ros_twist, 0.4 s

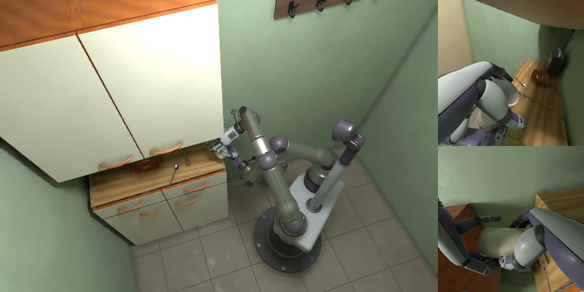R 556 87 1037, 62 46 64, 75 -58 -32, 64, tips 16 13 137, 26 94 138, 5 94 138, -15 88 134. L 599 81 1080, 67 13 -73, 9 -99 -9, 94, tips 16 4 137, 28 -106 138, 5 -107 138, -17 -110 134. Camera 32 741 2414, 33 -41 -85, -82 -58 -4

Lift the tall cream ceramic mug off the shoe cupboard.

right_twist: {linear: {x: 0.000, y: 0.000, z: 0.000}, angular: {x: 0.00, y: 0.00, z: 0.00}}
right_gripper: {position: 0.049}
right_thumb: {thumb_x: 0.005, thumb_y: 0.000, thumb_z: 0.000}
right_index: {index_x: 0.000, index_y: 0.000, index_z: 0.000}
right_middle: {middle_x: 0.000, middle_y: 0.000, middle_z: 0.000}
right_ring: {ring_x: 0.000, ring_y: 0.000, ring_z: 0.000}
left_twist: {linear: {x: -0.031, y: -0.006, z: 0.041}, angular: {x: 0.00, y: 0.00, z: 0.00}}
left_gripper: {position: 0.094}
left_thumb: {thumb_x: 0.000, thumb_y: 0.000, thumb_z: 0.000}
left_index: {index_x: 0.000, index_y: 0.000, index_z: 0.000}
left_middle: {middle_x: 0.000, middle_y: 0.000, middle_z: 0.000}
left_ring: {ring_x: 0.000, ring_y: 0.004, ring_z: 0.000}
